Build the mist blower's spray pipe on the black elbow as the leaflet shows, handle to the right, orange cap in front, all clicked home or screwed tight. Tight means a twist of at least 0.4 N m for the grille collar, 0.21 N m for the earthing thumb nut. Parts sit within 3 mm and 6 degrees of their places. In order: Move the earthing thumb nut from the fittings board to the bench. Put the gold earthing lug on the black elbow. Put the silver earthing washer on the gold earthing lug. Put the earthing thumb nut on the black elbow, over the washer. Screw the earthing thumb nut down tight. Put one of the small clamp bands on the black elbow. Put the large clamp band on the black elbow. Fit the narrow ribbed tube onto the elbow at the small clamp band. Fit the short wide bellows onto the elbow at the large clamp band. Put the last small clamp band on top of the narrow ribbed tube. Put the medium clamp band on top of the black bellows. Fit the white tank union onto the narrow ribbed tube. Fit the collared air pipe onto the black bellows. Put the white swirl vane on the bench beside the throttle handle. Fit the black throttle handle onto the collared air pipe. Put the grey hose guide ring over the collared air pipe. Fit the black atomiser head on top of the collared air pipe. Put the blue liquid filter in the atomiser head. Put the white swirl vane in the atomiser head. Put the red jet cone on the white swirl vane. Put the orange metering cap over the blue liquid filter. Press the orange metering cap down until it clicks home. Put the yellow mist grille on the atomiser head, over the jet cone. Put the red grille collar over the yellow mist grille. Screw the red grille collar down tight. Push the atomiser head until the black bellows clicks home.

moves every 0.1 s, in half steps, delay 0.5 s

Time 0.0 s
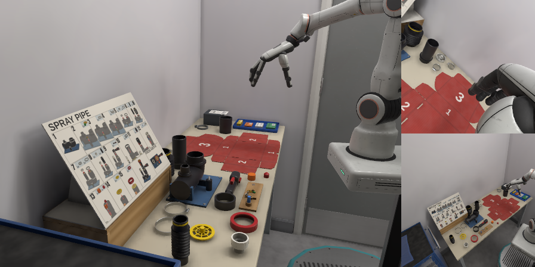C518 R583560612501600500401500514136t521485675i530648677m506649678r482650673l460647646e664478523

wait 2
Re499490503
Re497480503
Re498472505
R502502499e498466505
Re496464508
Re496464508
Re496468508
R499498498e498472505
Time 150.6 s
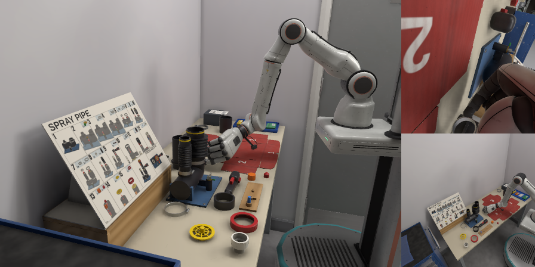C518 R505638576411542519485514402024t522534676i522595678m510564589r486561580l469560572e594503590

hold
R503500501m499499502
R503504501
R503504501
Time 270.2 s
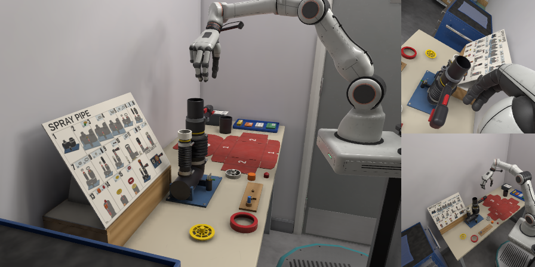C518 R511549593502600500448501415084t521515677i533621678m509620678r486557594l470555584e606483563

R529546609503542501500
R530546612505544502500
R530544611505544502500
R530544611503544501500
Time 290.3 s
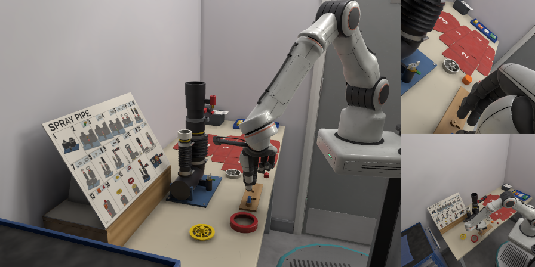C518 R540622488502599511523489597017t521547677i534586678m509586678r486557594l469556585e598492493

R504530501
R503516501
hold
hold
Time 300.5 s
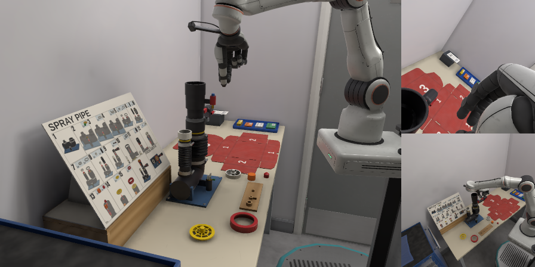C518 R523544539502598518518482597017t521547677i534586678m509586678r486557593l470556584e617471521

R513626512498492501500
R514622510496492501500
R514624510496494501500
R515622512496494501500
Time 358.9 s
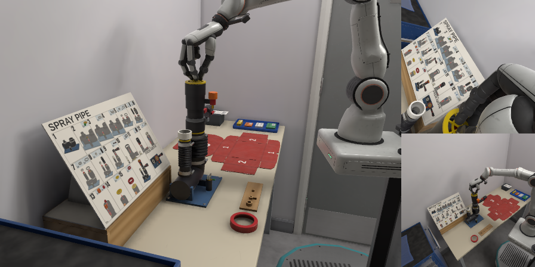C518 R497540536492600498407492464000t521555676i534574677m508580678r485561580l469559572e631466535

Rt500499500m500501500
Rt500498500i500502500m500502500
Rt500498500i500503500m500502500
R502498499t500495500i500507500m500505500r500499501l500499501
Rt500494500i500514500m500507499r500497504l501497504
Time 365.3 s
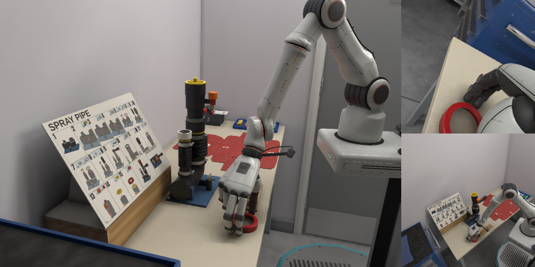C518 R533641462500600500445500417096t521507676i534625678m509625678r486557594l470555584e595487510

Rt500499500m500495500
Rt500509500i499496500m500497500r500500499
Rt502528497i499487499m500491498r500501496l500501497
Rt503543493i498480498m500483496r500500496l501500496
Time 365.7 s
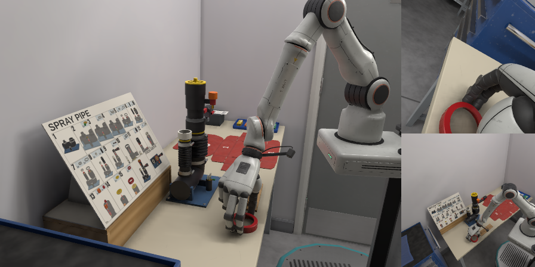C518 R533641462500600500445500417082t521515676i534618678m509619678r486557594l470555584e595487510

Rt503545491i498478497m499480495r500500496l501501496
Rt503545491i498475497m499478495r500500496l501501496
R503496501t503545490r500500496
R503482501r500501496l500501497
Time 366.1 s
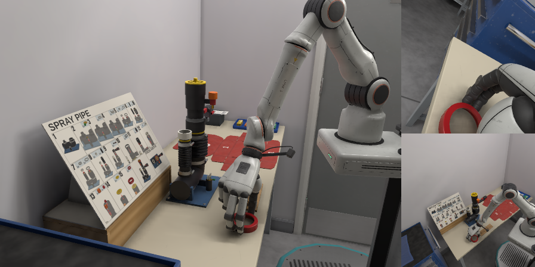C518 R533641462500600500445500417079t521515676i534616678m509616678r486557593l470555584e595487510

R503468501r500501496l500501497
R503462501
R503464501r499501496l500501497
R503478501
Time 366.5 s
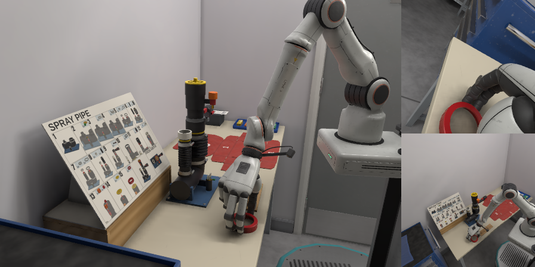C518 R533641462500600500445500417076t521518677i534616678m508615678r486557587l470557578e595487510

R501492502
Rt504545490r500502498l500501498
hold
R503498501
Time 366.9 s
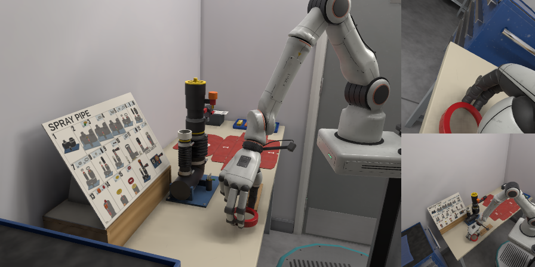C518 R533635462500600500445500417076t521518677i534616678m508615678r486558583l470558575e598484512

hold
R501486502500498500500
R498464507
R495434510500496500500
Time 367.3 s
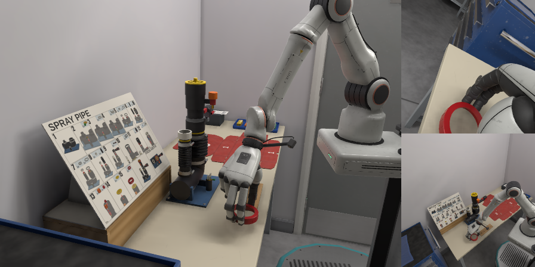C518 R533633462500600500445500417076t521518677i534616678m508615678r486559580l469559573e600482512

R492408518500494500500
R488392526500492500500
R487382528499490498500
R488376530499490498500
R488374530501490497500
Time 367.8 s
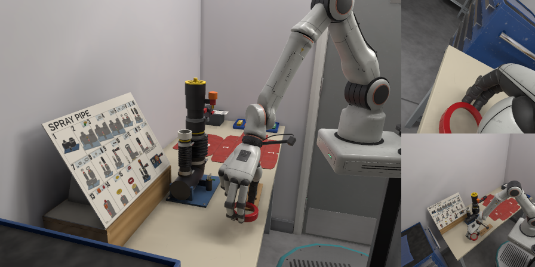C518 R533630462500600500445500416076t521518677i534616678m508615678r486560579l469560572e602481513

R488374530501490497500
R486374531501488497500
R486374531501488497500
R486374531501490496500
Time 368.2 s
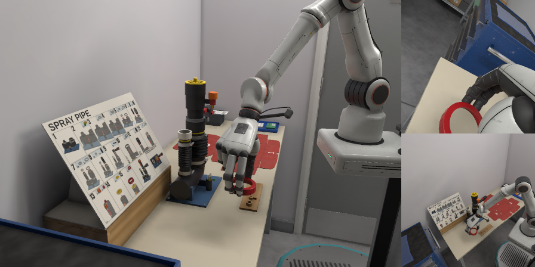C518 R530608467499600499451499413076t521518677i534616678m508615678r486560579l469560572e614473520

R483376536501490496500
R478380544499488498500
R470392558499488498500
R462408578501490497500
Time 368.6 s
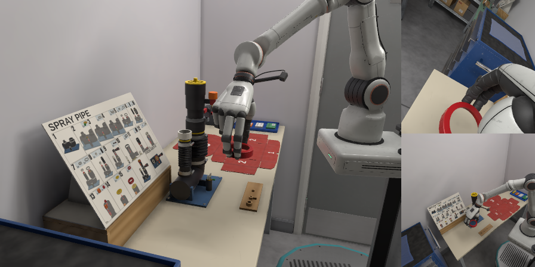C518 R527581473499600499457499409076t521518677i534616678m508615678r486560579l469560572e626468526

R454424591501490497500
R450428597499490498500
R449436600501488497500
R450440601501488497500
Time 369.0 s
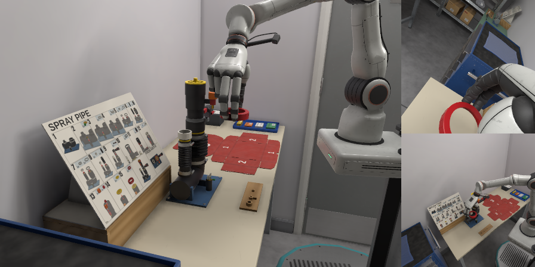C518 R523551482500600499466499406076t521518677i534616678m508615678r486560579l469560572e629467529

R448458604501490497500
R444482610501490497500
R447512605501490497500
R455534593502490499500
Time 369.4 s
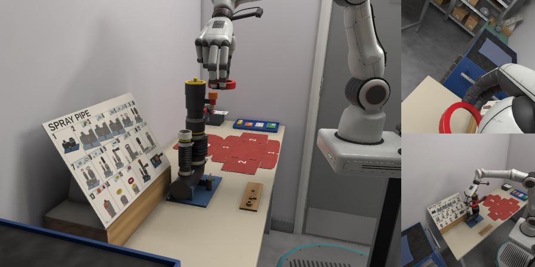C518 R514537499501600499472499404076t521518677i534616678m508615678r486560579l469560572e621469532

R470544569
R484546533500496500500
R497536510
hold
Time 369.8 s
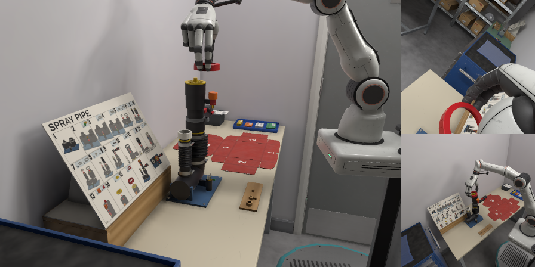C518 R503527521502600499480500402076t521518677i534616678m508615678r486560579l469560572e604478539

R502502499
R502498499
hold
R502504499
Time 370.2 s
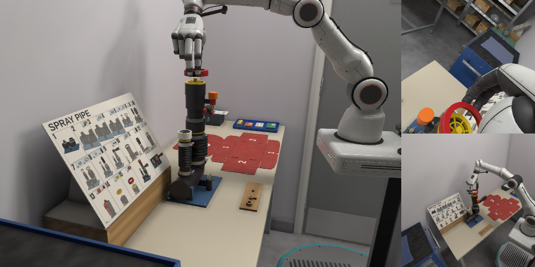C518 R496536536503600499485500401076t521518677i534616678m508615678r486560579l469560572e593486545

R499514498501500502500
R499522498
R502524499
R504516501
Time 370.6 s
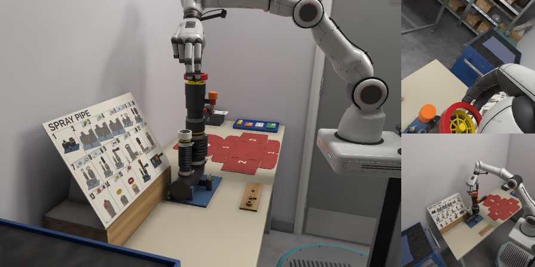C518 R495538536503600500485500401076t521518677i534616678m508615678r486560579l469560572e593486545

R504506501501500502500
R502504499
R502504499500500500500
hold
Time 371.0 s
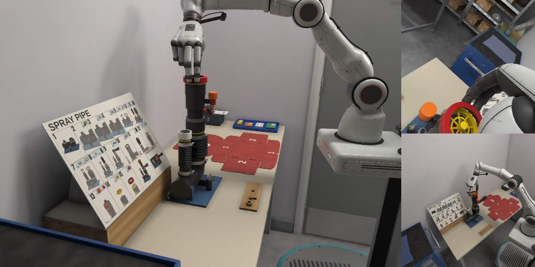C518 R495541536502600500485500401076t521518677i534616678m508615678r486560579l469560572e593486545

R502506499500516500500t505546489i497475496m500478495r499501500
R503512501500546500500
R503516501500568500500
R503516501500580500500
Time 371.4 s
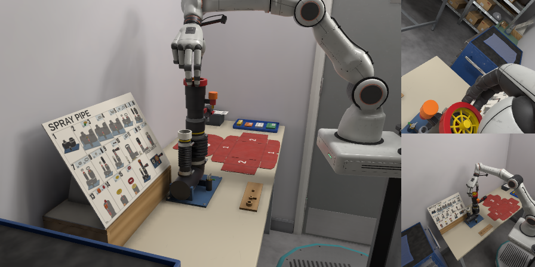C518 R495543536501600501485501401076t521518677i534616678m508615678r486560579l469560572e594485545

R503514501501582502500
R504514501501580502500
R504514501501572502500
R504514501501564502500
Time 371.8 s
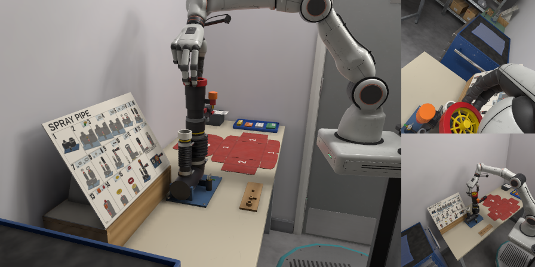C518 R495543536502600501464501407076t521518676i534616678m509615678r485561579l469560572e599482544

R504514501503558501500
R504516501502554499500
R504516499502552499500
R504516499502552499500
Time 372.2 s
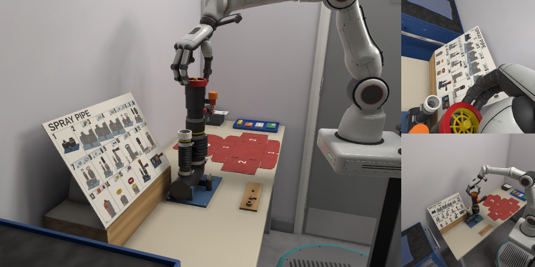C518 R495543536502600499418501443076t521517676i534615678m509615677r485561580l469560572e616471539

R504516499502550499500
R504516499502550499500
R504516499501552497500
R504516499501556497500
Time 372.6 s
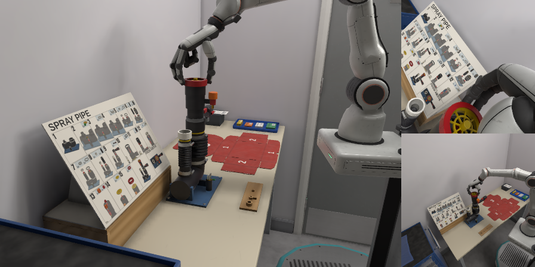C518 R495543536501600498401501484076t521518676i534615678m509615677r485561580l469560572e627467535

R504516499501560497500
R502516499501562497500
R502516499501570497500
R502516499501586496500
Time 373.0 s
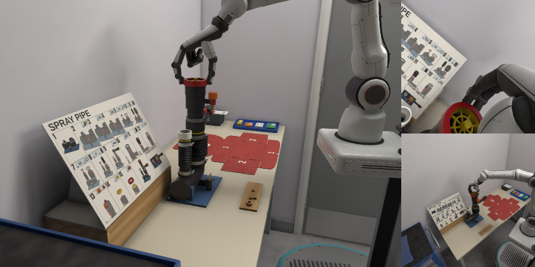C518 R495544536500600498404501527076t521517676i534615678m509615677r485561580l469560572e631466532

R502516499501592496500
R500516500501590496500
R500516500501586496500
R502516499500580494500
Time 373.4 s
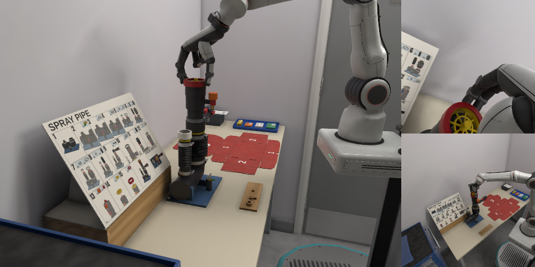C518 R495544536498600498422500563076t521517676i534615678m509615677r485561580l469560572e628467530

R502516499498576494500
R503516501499568496500
R503514501499560496500
R503514501499550496500
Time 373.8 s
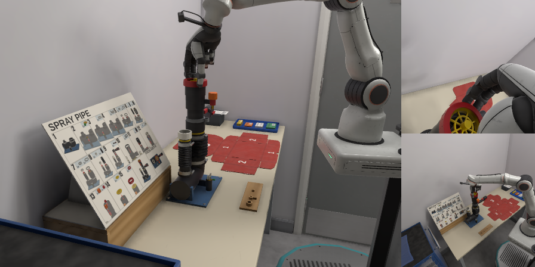C518 R495544536496600499477500597076t521517676i534615678m509615677r485561580l469560572e613472524

R500516500499526496500
R502516499497508497500
hold
hold
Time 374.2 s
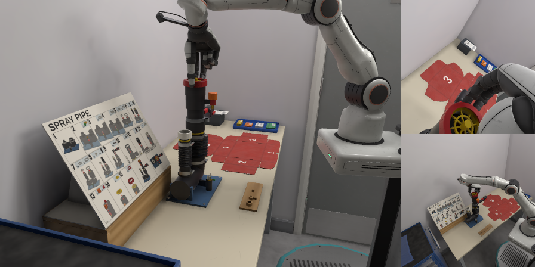C518 R495544536496600501531500595076t521517676i534615678m509615677r485561580l469560572e595484521

Rt502534495i499483499m500485497
Rt500510500i500495500m500495500
Rt500499500i500501500m500501500
Rt500499500m500501500
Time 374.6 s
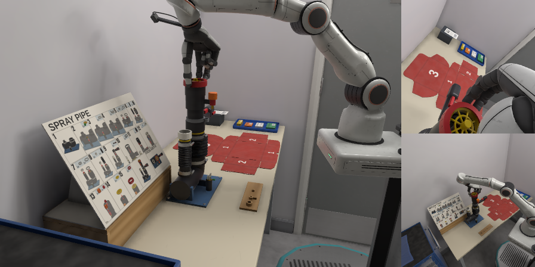C518 R495544536497600501547501589076t521517676i534615678m509615677r485561580l469560572e587492520

Rt500499500i499502500m500502500
Rt500498500i500502500m500502500
Rt500493500i500506500m500506500r500499502l500499502
Rt500490500i500511500m500511500r500499505l501498505
Rt500493500i500508500m500508500r500498505l502496506
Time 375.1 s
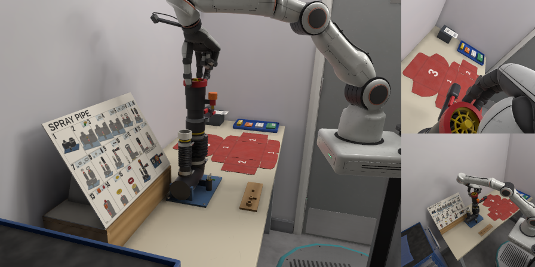C518 R495545536498600500547501588080t521515676i534617678m509616678r485561580l469560572e587492520

Rt500498500i500503500m500503500r500498509l501499505
R503496503500492500500i500499500m500499500l500500505
R501490504501468497500i500498500r500499507l500500504
R501482504501444497500i500498500r500500503
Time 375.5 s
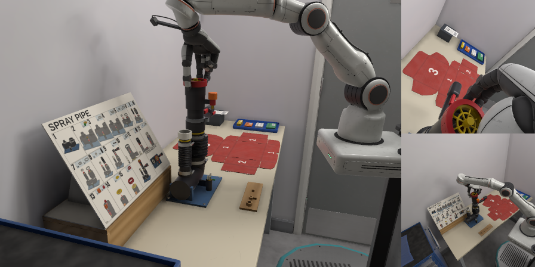C518 R495546535498600500547501588090t521510676i534622678m509621678r485560581l468559573e587492520

R503484501500432500500r500500502l501500502
R504492501499428503500t501501500r500500501l501500502
R504496501499424503500
R503496501499420503500l501499501
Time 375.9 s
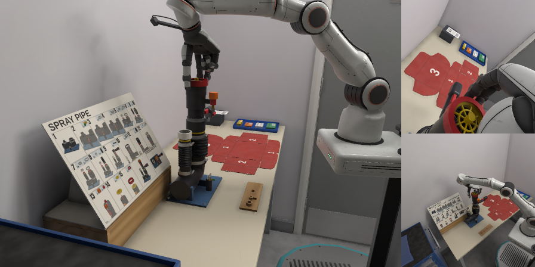C518 R495545536500600500537500593099t521506676i534627678m509627678r486557591l469557581e590489520

R503496501499414503500
R503496503499412504500
R503494503498414505500l500500501
R503494503498422505500
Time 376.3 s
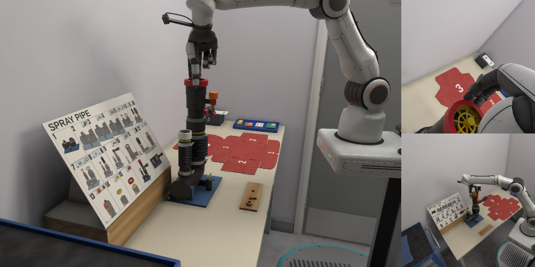C518 R495544536501600500492500600098t521507676i534626678m509626678r486557593l469556583e602479522

R503494503499432504500
R503496501499438504500
R503496503497442503500
R503496503497446503500
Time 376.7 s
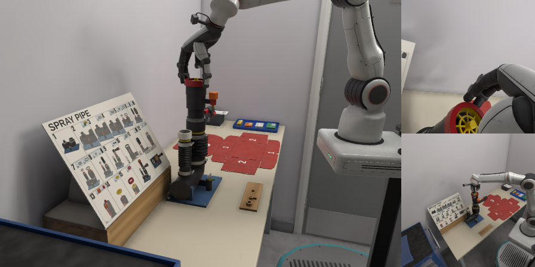C518 R495544536502600500433501574098t522507676i534626678m509626678r486557594l470556584e620470527

R501496504499450503500
R501498504499450503500
R501498504498448501500
R501496504498448501500
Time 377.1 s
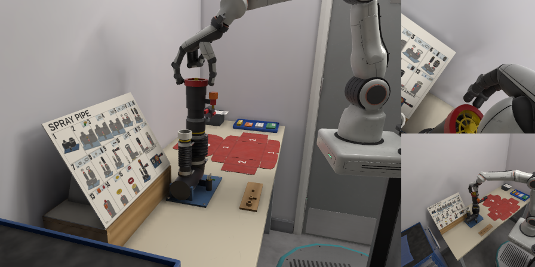C518 R495544535501600501405501531098t522507676i534626678m509626678r486557594l469556585e630467531

R501496502496448501500
R503498501496446501500
R503498501498442501500
R501498502498436501500
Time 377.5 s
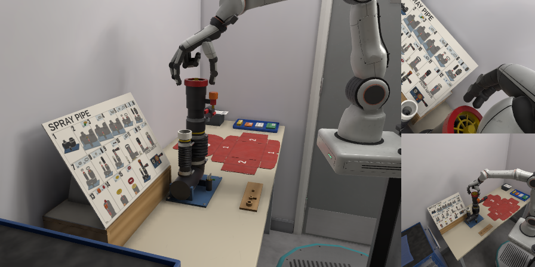C518 R495544535501600501400501492098t522507676i534626678m509626678r486557594l469556585e630466533

R501498504497430499500
R501498504497424499500t499500500
R503500501499418498500
R502500499499418498500
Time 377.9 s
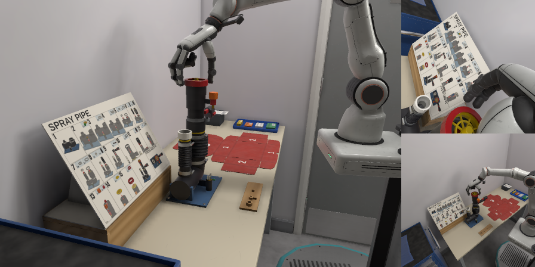C518 R495544535500600501412500453098t522507676i534626678m509626678r486557594l469556585e624468536

R502500499499422498500
R503500501499430496500
R503500501499442496500
R502500499499450496500
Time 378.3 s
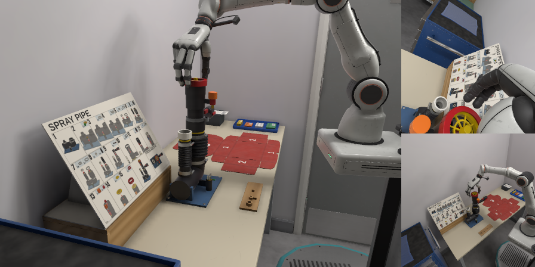C518 R495543536499600501456500410098t521507676i534626678m509626678r486557594l469556585e606477542

R504500499501458496500
R504500499501476496500
hold
hold
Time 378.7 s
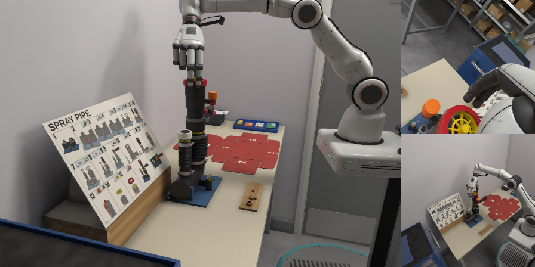C518 R495544536498600500507500400098t521507676i534626678m509626678r486557594l469556585e588491545

hold
R503500501500500500500
Rt500501500i500499500
Ri500494500m500495500
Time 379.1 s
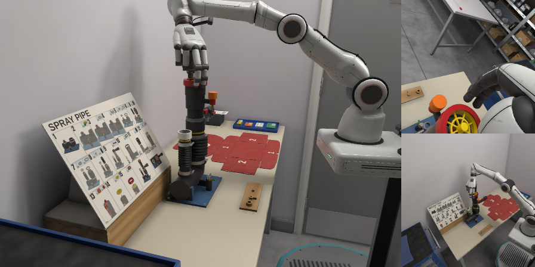C518 R495544536500600500526500404098t521507676i534626678m509626678r486557594l469556585e581500545

hold
Ri500494500m500495500
Ri500495500m500495500
Ri500495500m500495500
Ri500495500m500495500
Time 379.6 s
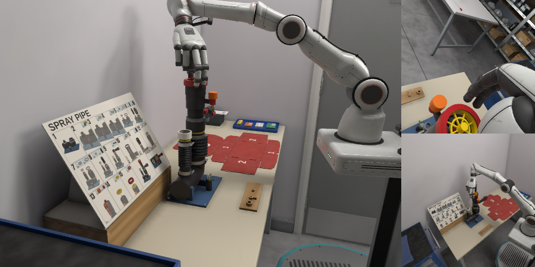C518 R495544536500600500526500403097t521507676i534625678m509626678r486557594l469556585e580501545

Ri500495500m500495500
Ri500495500m500495500
Ri500495500m500495500
Ri500495500m500495500
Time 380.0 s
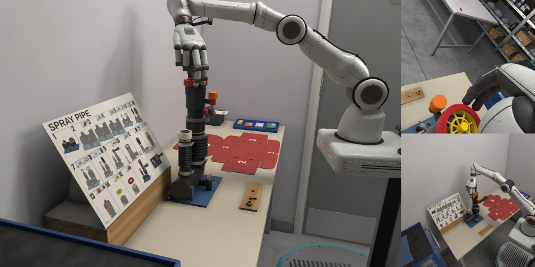C518 R495544536500600500526500403089t521507676i534617678m509619678r486557594l469556585e580501545

Ri500501500m500495500
Ri500501500m500495500
Rt500503500i500499500m501500500
Rt501521500i499490499m500493498r500500498l501500498
